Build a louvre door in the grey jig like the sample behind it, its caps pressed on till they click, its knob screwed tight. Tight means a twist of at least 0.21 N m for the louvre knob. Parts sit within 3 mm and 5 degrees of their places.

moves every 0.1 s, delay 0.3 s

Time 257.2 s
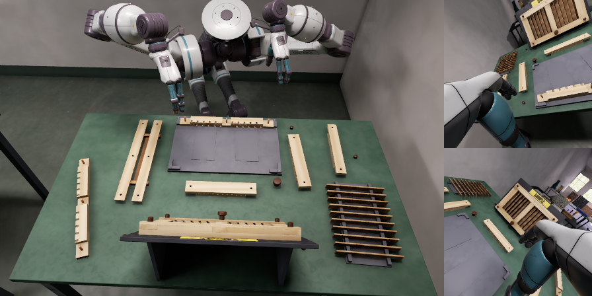C550 R454688474500600500534500406119t521487652i530630654m506630655e365671571 L559711542501600501466500594119t521514652i530370654m506370654e647710599

hold
R500499500 L500499500
R500495501e500495501 L500495501e500495502
R499489501e500489502 L500489501e499489503
R499483502e500483503 L499484502e499485504
R499480502e500478504 L499481502e498482504
R500477501499500500500e501474505 L500477501e497480504
R500473501e502472505 L500473500499500500500e496478503
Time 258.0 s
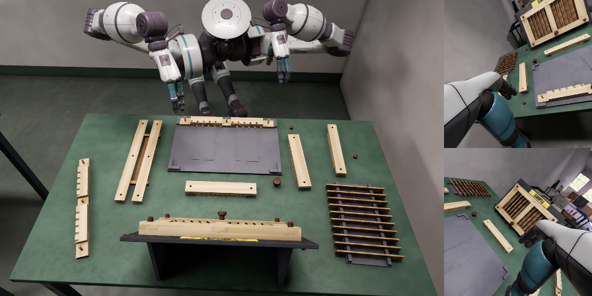C550 R454686474500600500534500406119t521487652i530630654m506630655e365669572 L559709542501600501466500594119t521514652i530370654m506370654e647708599

R500472501e502472504 L500472500e496478502
R500473501e502472504 L500473500e496478503
R500476500e501473504 L500476500e497479503
R500478500e501474504 L500478501e497480503
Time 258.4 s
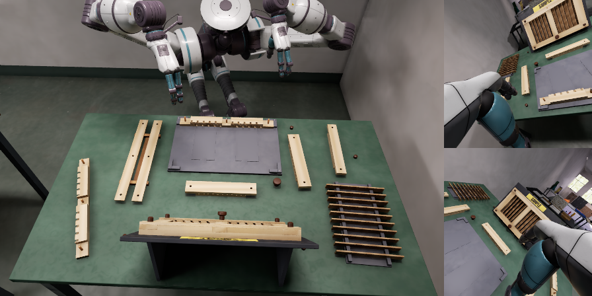C550 R454677474500600500534500406119t521487652i530630654m506630655e366659574 L559699543501600500466500594119t521514652i530370654m506370654e645700601

R500479500e500475504 L500480500e498481503
R500479500e501475503 L500479500e497480503
R500479500e501475503 L500479500e498480503
R500478500e501475503 L500477500e497479503
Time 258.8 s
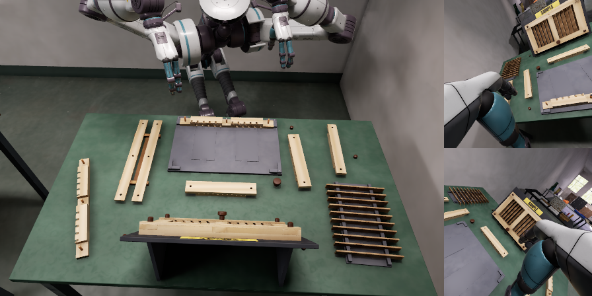C550 R454666475500600500534500406119t521487652i530630654m506630655e367648575 L559689543501600500466500594119t521514652i530370654m506370654e644691602

R500479500e501475503 L500479500e498480503
R500478499e502475503 L500478500e497480503
R500479499e502476503 L500479500e498481503
R500479499e501477502 L500479499e498481502
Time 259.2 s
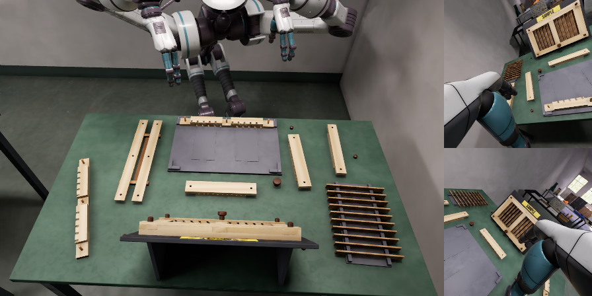C550 R454658475500600500534500406119t521487652i530630654m506630655e367638576 L559680543501600500466500594119t521514652i530370654m506370654e643683603

R500479500e501477502 L500478499e498480503
R500479500e501477502 L500479500e498480503
R500480500e501478502 L501481500e498481503
R501480499e501478502 L501480500e498481502
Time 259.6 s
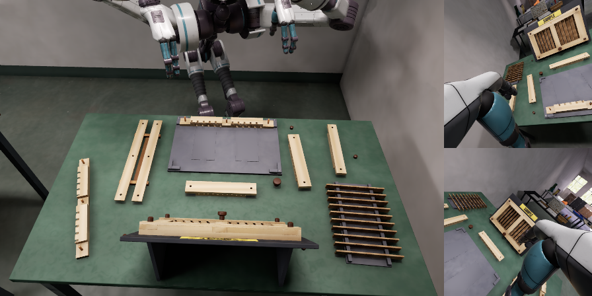C550 R454649474500600500534500406119t521487652i530630654m506630655e368628577 L559672543501600500466501594119t521514652i530370654m506370654e642675604

R501479499e502477502 L501479499e498480502
R500479499e502477502 L500478499e498479502
R500479500e501478502 L500479500e498480502
R500478500e501478501 L500479500e498480501
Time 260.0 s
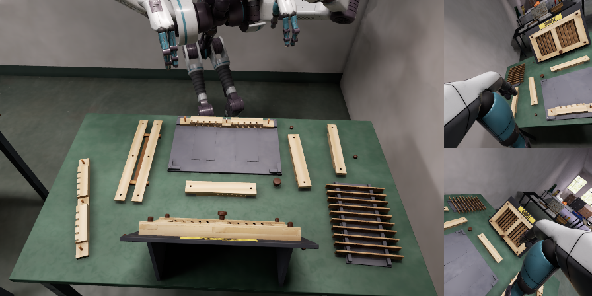C550 R454640474500600500534500406119t521487652i530630654m506630655e368618578 L559663543501600500466500594119t521514652i530370654m506370654e641668606

R501477500e502477501 L500477500e497479501
R501477499e502477501 L500477499e497478501
R500478499e502478501 L500478499e498479501
R500480499e501479500 L500480499e498480502
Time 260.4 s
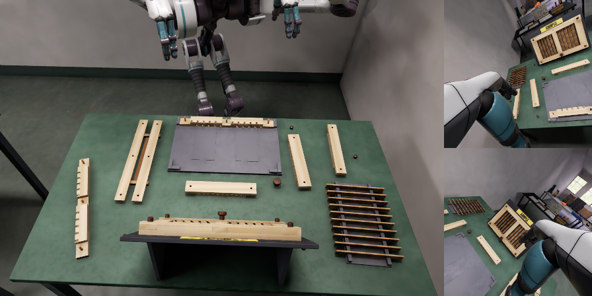C550 R454632474500600500534500406119t521487652i530630654m506630655e369609579 L559654543501600500466500594119t521514652i530370654m506370654e640660606

R500483499e500480500 L500483499501500500500e499481503
R500488499e500483500 L500488500e500485503
R500494499501500500500e500490499 L500493499
L501498499
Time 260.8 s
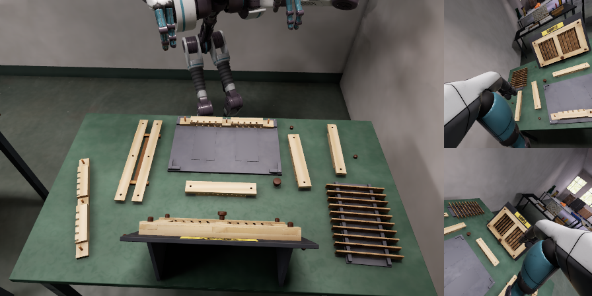C550 R454623474500600500534500406119t521487652i530630654m506630655e370600579 L559645542501600500466500594119t521514652i530370654m506370654e640651607

hold
hold
hold
hold
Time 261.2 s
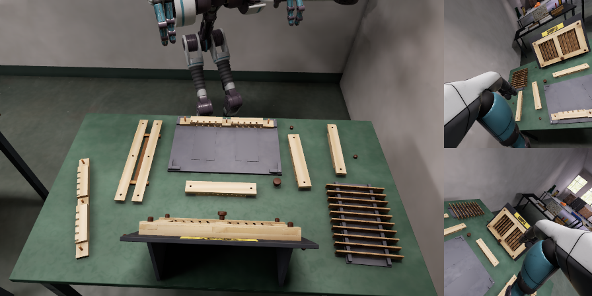C550 R454620474500600501534501406119t521487652i530630654m506630655e370595579 L559642542501600501466500594119t521514652i530370654m506370654e640647608

hold
hold
Li501500500m501500500
Li503500500m502500500
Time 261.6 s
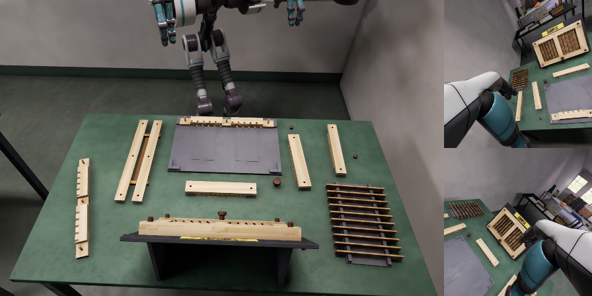C550 R454620474500600501534501406119t521487652i530630654m506630655e370596579 L560642542501600501466500594119t521514652i530370654m506370654e640647608

Lm503500500
Li503499500
hold
hold
hold
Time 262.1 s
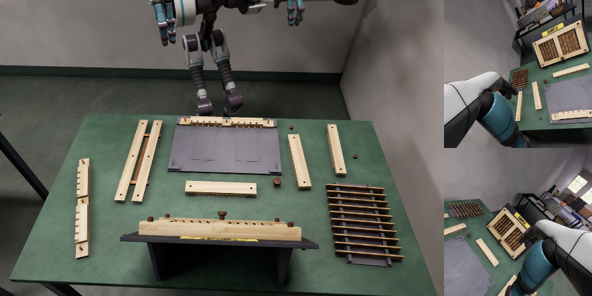C550 R454620474500600501534501406119t521487652i530630654m506630655e370596579 L560642542501600501466500594119t521514652i532371654m508370654e640647608

hold
B501499499
B505495496
B509490491
B514485486
B519480481
B524475477
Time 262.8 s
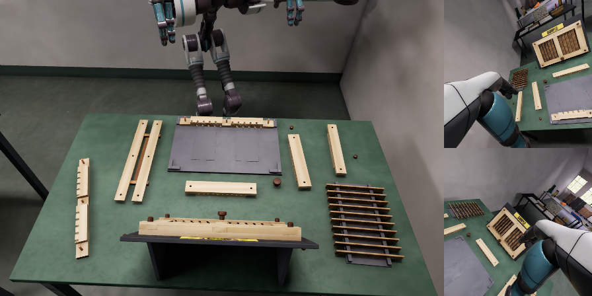C550 R454619474500600500533500406119t521487652i530630654m506630655e369596578 L559642541500600500466500594119t521514652i534370654m509370654e639647607

B527470473
B529467470
B532464468
B534462466
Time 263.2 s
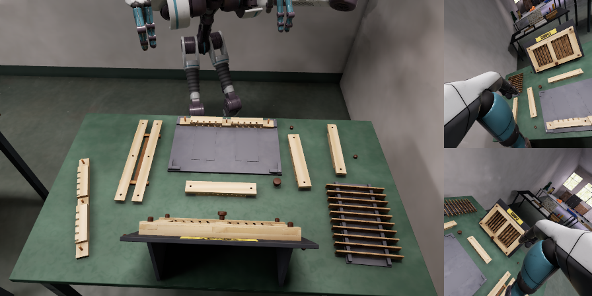C550 R439620466500600500528500404119t521487652i530630654m506630655e360596575 L548642529500600500471500596119t521514652i534370654m509370654e631647590

B536460464
B537459463
L499500500 B537459463
B537459463
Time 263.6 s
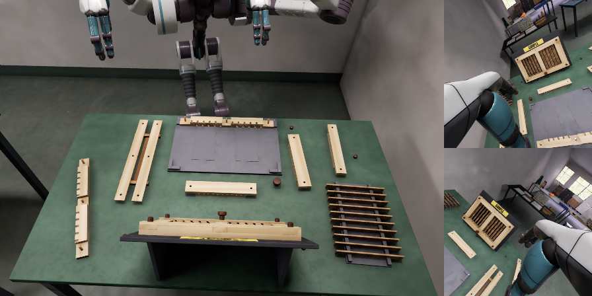C550 R412620454500600500520500402119t521487652i530630654m506630655e343596570 L525642507501600500479500598119t521514652i534370654m509370654e614647561

B536460464
B534462465
B531465468
B529468471
